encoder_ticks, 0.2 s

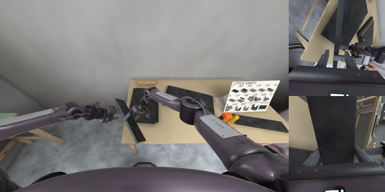R joints 63 -1 -95 35 -61 37 96, 466 110 897, -38 66 -65, -32 56 76, 95. L joints 69 70 -103 111 -24 0 -29, 463 177 962, 32 -56 -76, 39 -66 64, 44. Torso joints 866. Base. Head 0 50. Camera 134 2 1572, 64 0 -77, 0 -100 0
2763,2032,970,2444,1359,2474,3136,95,2837,2845,871,3308,1770,2053,1721,44,866,0,0,2048,2047,2616

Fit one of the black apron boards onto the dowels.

2762,2037,976,2454,1358,2468,3136,85,2837,2846,870,3308,1770,2053,1721,44,866,0,0,2048,2047,2616
